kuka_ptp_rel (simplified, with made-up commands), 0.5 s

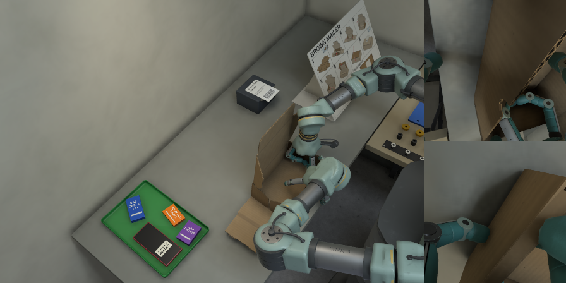R joints 81 26 -98 92 -126 94 131, 508 -113 16, 0 0 -100, 5 100 0, 8, tips 0 -15 130, 6 7 127, -10 7 126. L joints 75 22 -95 121 -157 87 116, 444 -27 50, 35 -32 -88, 77 63 8, 142, tips 0 75 147, 64 -37 146, -78 -44 141. Torso joints 342. Base. Camera 189 717 1208, 42 -47 -77, -80 -59 -8

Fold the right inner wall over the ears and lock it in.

R: PTP_REL {A1 0.02, A2 0.02, A3 0.00, A4 0.13, A5 -0.04, A6 0.02, A7 0.10}
R: GRIP(0.0)
R: SET_index({index_x 1.9, index_y 0.2, index_z 1.0})
L: PTP_REL {A1 -0.11, A2 1.20, A3 -0.06, A4 0.84, A5 -0.17, A6 -0.23, A7 -0.20}
L: GRIP(129.2)
